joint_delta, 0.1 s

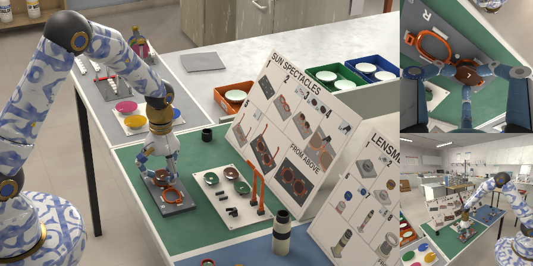R joints -18 31 4 110 -3 39 -76, 466 154 28, 0 0 -100, -17 99 0, 40, tips 0 -28 132, 24 14 133, -24 14 133. Torso joints 541. Base. Camera 96 -1145 1033, 29 79 -54, 94 -35 -1

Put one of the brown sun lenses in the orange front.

R501503500502500495499485t500503498i495498497m505498497 B500500500
